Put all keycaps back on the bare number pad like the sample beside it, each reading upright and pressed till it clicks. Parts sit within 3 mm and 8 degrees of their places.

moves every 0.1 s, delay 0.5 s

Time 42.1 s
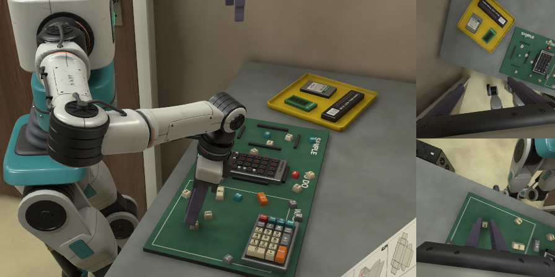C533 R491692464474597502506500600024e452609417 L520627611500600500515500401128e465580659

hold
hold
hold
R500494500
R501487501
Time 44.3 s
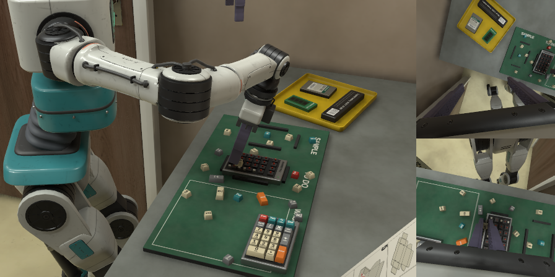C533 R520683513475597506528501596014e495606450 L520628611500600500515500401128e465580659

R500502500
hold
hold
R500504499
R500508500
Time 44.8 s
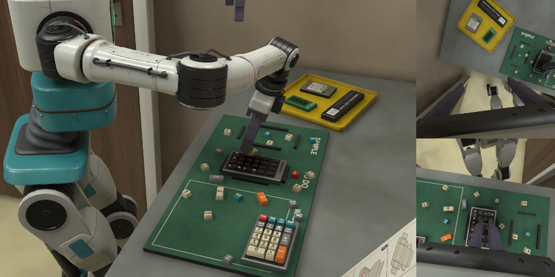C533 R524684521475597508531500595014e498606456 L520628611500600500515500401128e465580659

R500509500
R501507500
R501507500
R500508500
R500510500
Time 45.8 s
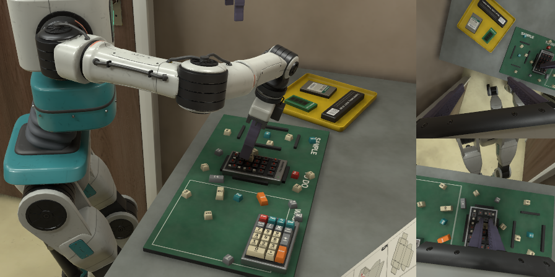C533 R525688521476597508531500595014e498608456 L519627611500600500515500401128e465580659

R500501500500500500510
R500499500
hold
hold
hold
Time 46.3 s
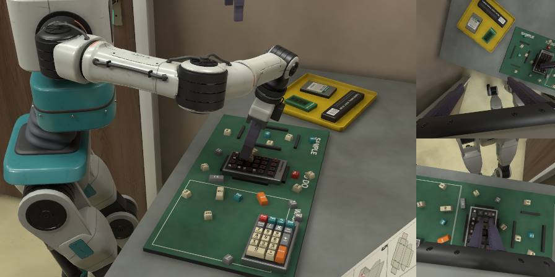C533 R524688521475597508531500595014e498609456 L519627611500600500515500401128e465580659

hold
hold
hold
R500496500
R501493498500501500500
R507492490500507500500
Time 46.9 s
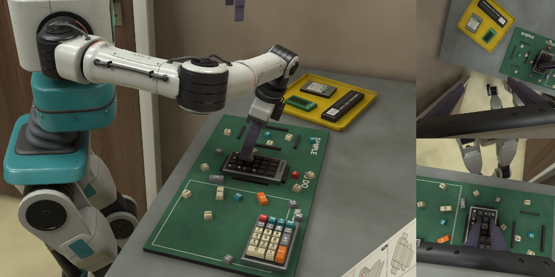C533 R524688521475597508531500595024e498608456 L520627611500600500515500401128e465580659

R514494480500515500500
R522497467500526500500 L500500500
R527499459500534500500
R529500455501538500500e481498473 Le499500500
R530500455500538500500
R530503456500535500500
R527507460500531499500
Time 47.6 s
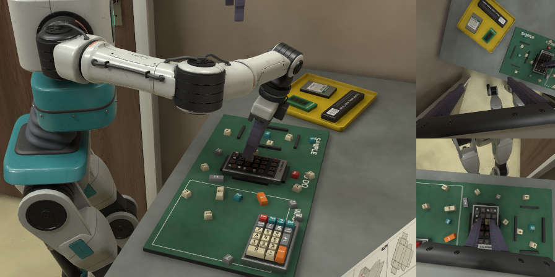C533 R529685515477597511546501589024e494607450 L520627611500600500515500401128e465580659

R519512471499524499500
R511514483499516500500
R505510493500508500500
R501505499
hold
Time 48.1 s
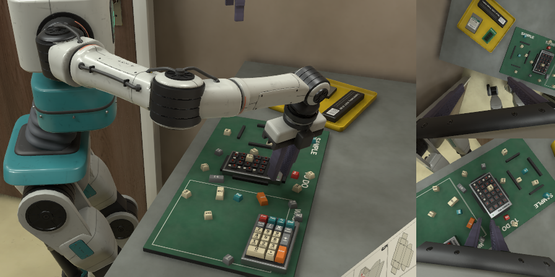C533 R544686491489596524592500539024e486608439 L520627612500600500515500401128e465580659

hold
R500500500
hold
R500501500
R500506500
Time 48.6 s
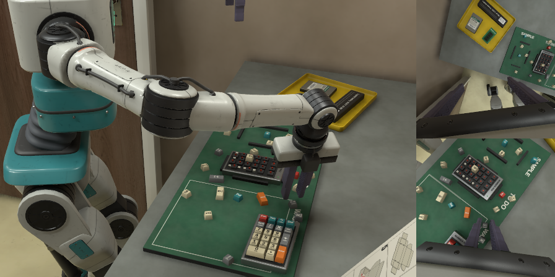C533 R549691484495596526598500519024e485610438 L520627612500600500515500401128e465580659

R500511500
R500508500
hold
R500500500
R500500500500500500484
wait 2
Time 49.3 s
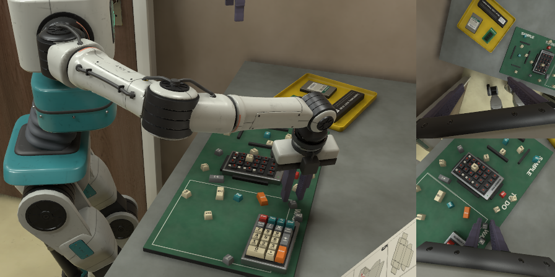C533 R549694484495597526598500520024e485611438 L520627612500600500515500401128e465580659

hold
hold
hold
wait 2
R500494500
R500487500500501500500
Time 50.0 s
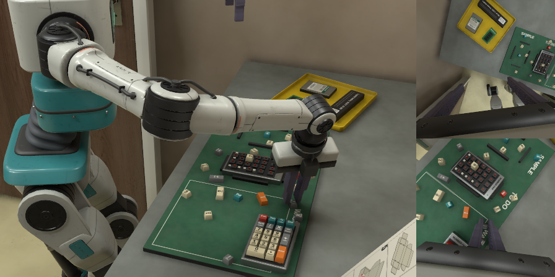C533 R549694484495597526598500520014e485611438 L520627612500600500515500401128e465580659

R500484502500508500500
R500485506500516500500
R499486514500527500500e493489493 Le500500500
R497487522500537500500
R496491526500541500500
R496495526500541501500
R495498526501541501500
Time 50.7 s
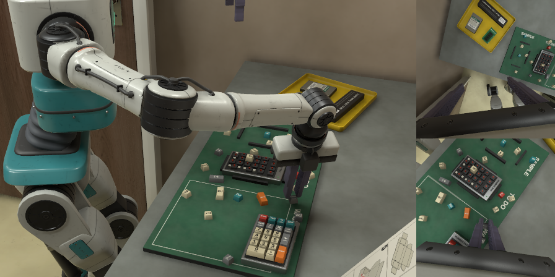C533 R549688485497597526599500511014e483608436 L520627612500600500515500401128e465580659

R495499527501542500500
R494500526500542500500
R494500526500542500500e517491519
R494500525500542500500
R493500524500542500500
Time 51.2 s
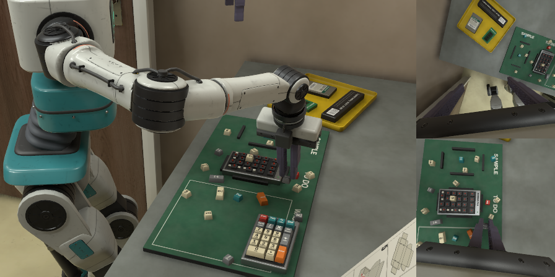C533 R547683497514597521584500445014e482604435 L520627612500600500515500401128e465580659

R492500524500540500500
R492500522501536500500
R494500517501527500500
R496500511500518500500
R498502506500509500500e505497511
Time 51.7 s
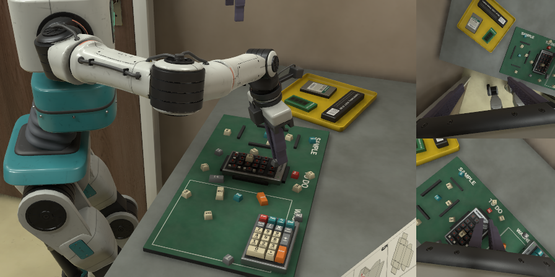C533 R544683511525597505521500402014e492601446 L520627612500600500515500401128e465580659

R499504502
R500503500
hold
hold
hold
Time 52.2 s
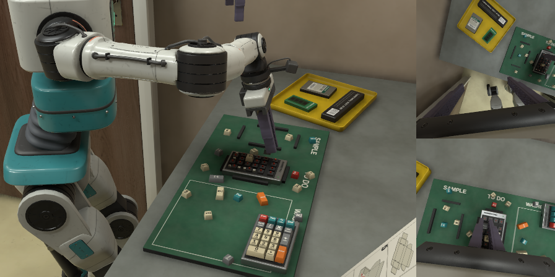C533 R541683521525597492470500405014e499600458 L520627612500600500515500401128e465580659

R500505500
R500509499500501500500
R500509499
R500507500
R500507500
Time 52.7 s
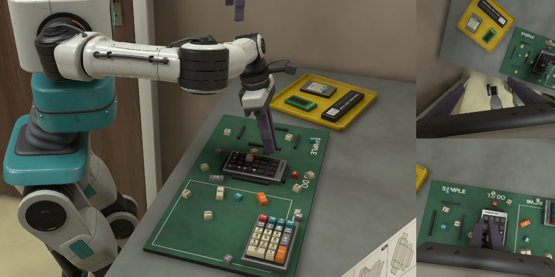C533 R541684521525597492469500405014e499600458 L520627612500600500515500401128e465580659

R500507500
R500510500
R500513500
hold
hold
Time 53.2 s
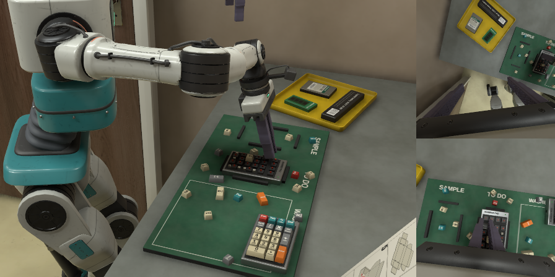C533 R541688521525597492469500405014e499602458 L520627612500600500515500401128e465580659

R500507500
R500502500501500501510
R500501500
hold
R500500500
hold
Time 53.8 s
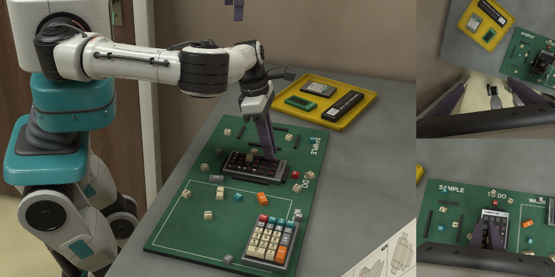C533 R541688521525596492469500405014e499602459 L519627611500600500515500401128e465580659

hold
hold
R500500500
hold
hold
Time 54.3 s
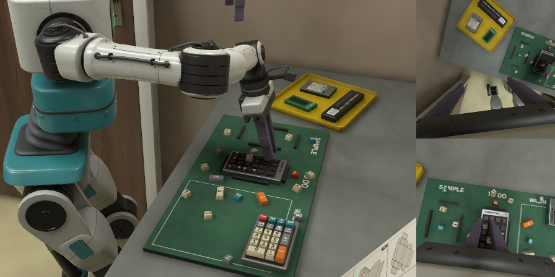C533 R541689521524597492469500405024e499602458 L520627612500600500515500401128e465580659

R500496500
R499493502
R494492511
R487493522
R479495534
R473498543e512496535
R471500547500501500500
R471501547
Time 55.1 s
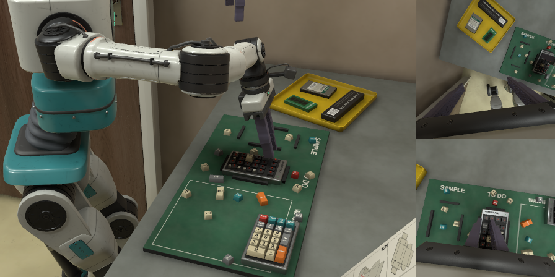C533 R540686523525597493469501405024e499601459 L520627611500600500515500401128e465580659

R472504545
R475507541
R482511529
R490514517500500500500
R496511507
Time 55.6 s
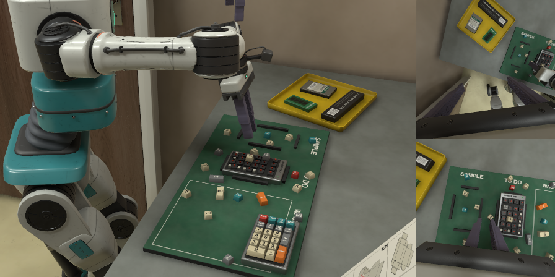C533 R526685545525597492468500405024e505601478 L520627612500600500515500401128e465580659

R499505502
hold
hold
hold
R500506500
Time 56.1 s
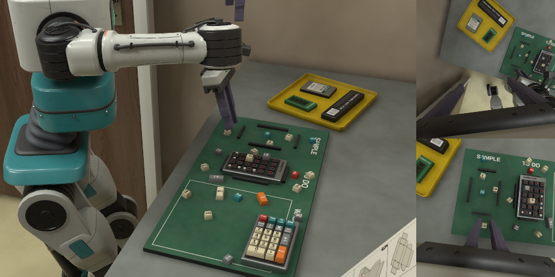C533 R518690559525597491467500405024e507605493 L520627612500600500515500401128e465580659

R501511500500501500484
R501509500
hold
hold
hold
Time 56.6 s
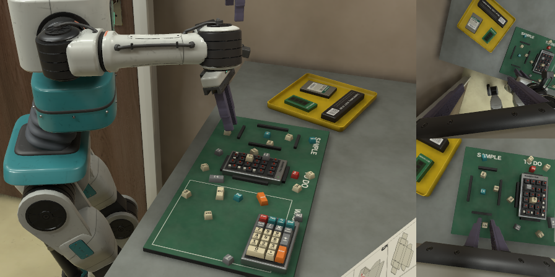C533 R518691559525597492468500405024e507605493 L520627612500600500515500401128e465580659

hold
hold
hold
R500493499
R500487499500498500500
